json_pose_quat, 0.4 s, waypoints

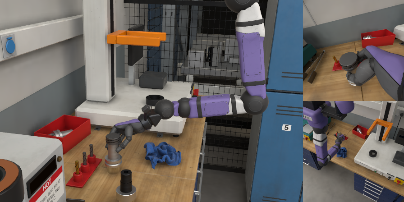R -158 398 99, -71 25 -65, 34 94 -1, 30, tips 16 24 122, 22 68 123, 4 70 123, -13 63 119, -28 66 108. Base. Camera -1194 22 662, 92 21 -33, 23 -97 2
{"arm": {"position": [-0.158, 0.398, 0.099], "rotation": [0.411, -0.158, -0.895, -0.068], "gripper": 0.030, "thumb": [0.016, 0.024, 0.122], "index": [0.022, 0.068, 0.123], "middle": [0.004, 0.070, 0.123], "ring": [-0.013, 0.063, 0.119], "little": [-0.028, 0.066, 0.108]}, "base": [0.000, 0.000, 0.000]}

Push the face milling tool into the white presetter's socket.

{"arm": {"position": [-0.131, 0.395, 0.136], "rotation": [0.411, -0.194, -0.888, -0.071], "gripper": 0.014, "thumb": [0.021, 0.068, 0.097], "index": [0.020, 0.041, 0.114], "middle": [0.005, 0.055, 0.118], "ring": [-0.012, 0.058, 0.118]}}
